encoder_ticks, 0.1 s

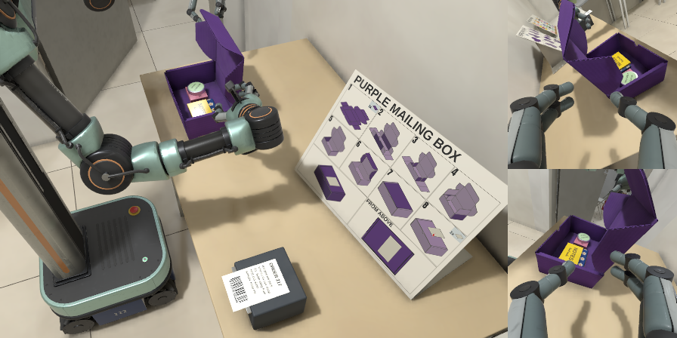R joints 19 22 80 89 -99 -18, 501 -173 958, -4 92 -38, 91 19 36, 48, tips 0 -33 145, 12 32 147, -12 33 146. L joints 30 19 74 80 -104 -26, 552 178 991, -4 -87 -49, -80 32 -51, 50, tips 0 33 145, 12 -33 147, -12 -33 147. Torso joints 751. Base. Camera 284 -950 1623, 22 61 -76, 94 -35 -1
2259,2296,2953,3065,920,1848,48,0,-33,145,12,32,147,-12,33,146,2389,2268,2890,2962,867,1751,50,0,33,145,12,-33,147,-12,-33,147,751,0,0,2048

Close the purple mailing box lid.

2387,2253,2886,2956,861,1754,53,0,-36,145,12,35,147,-12,35,146,2385,2258,2900,2955,870,1760,52,0,35,146,12,-34,146,-12,-34,146,751,0,0,2048
